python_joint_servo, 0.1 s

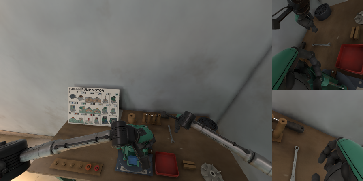R joints 40 44 -60 101 19 -75 74, 509 -198 145, 0 0 -100, 94 -34 0, 12, tips 17 28 106, 17 66 108, 6 43 74, -10 40 66, -21 39 60. L joints 41 42 -69 130 32 -69 34, 333 -3 215, 1 -1 -100, -70 71 -1, 0, tips 16 -37 106, 24 -55 109, 7 -45 70, -10 -41 62, -22 -40 56. Torso joints 376. Base. Camera 97 10 693, 82 9 -57, 11 -99 0
right.servo_j([0.694, 0.765, -1.047, 1.763, 0.326, -1.307, 1.292])
right.gripper.move(0.012)
right.move_thumb(0.017, 0.028, 0.106)
right.move_index(0.017, 0.066, 0.108)
right.move_middle(0.006, 0.043, 0.074)
right.move_ring(-0.010, 0.040, 0.066)
right.move_little(-0.021, 0.039, 0.060)
left.servo_j([0.716, 0.729, -1.198, 2.268, 0.559, -1.200, 0.599])
left.gripper.move(0.000)
left.move_thumb(0.016, -0.037, 0.106)
left.move_index(0.024, -0.055, 0.109)
left.move_middle(0.007, -0.045, 0.070)
left.move_ring(-0.010, -0.041, 0.062)
left.move_little(-0.022, -0.040, 0.056)
torso.move(0.376)
base.move(0.000, 0.000, 0.000)

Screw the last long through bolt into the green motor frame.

right.servo_j([0.695, 0.764, -1.047, 1.759, 0.328, -1.305, 1.291])
right.move_thumb(0.016, 0.028, 0.106)
left.servo_j([0.715, 0.725, -1.201, 2.259, 0.557, -1.198, 0.597])
left.move_thumb(0.008, -0.036, 0.106)
left.move_index(0.027, -0.057, 0.108)
left.move_middle(0.006, -0.045, 0.070)
left.move_little(-0.021, -0.040, 0.056)
